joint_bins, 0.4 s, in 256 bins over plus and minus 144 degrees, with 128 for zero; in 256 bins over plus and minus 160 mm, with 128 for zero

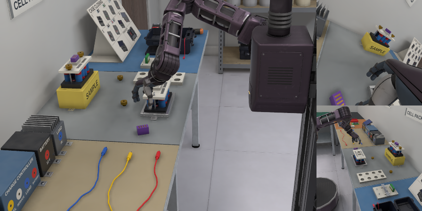R joints 117 17 -129 119 67 -81 144, 479 -71 887, 10 0 -99, 78 -63 8, 56, tips 13 5 104, 20 74 105, 6 74 105, -8 33 55, -18 33 50. Torso joints 579. Base. Camera 158 1213 1562, 18 -87 -46, -98 -18 -5

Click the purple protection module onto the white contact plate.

128 120 126 118 142 128 134 179 128 128 128 128 128 128 128 128 128 128 128 128 128 128 128 128 128 128 128
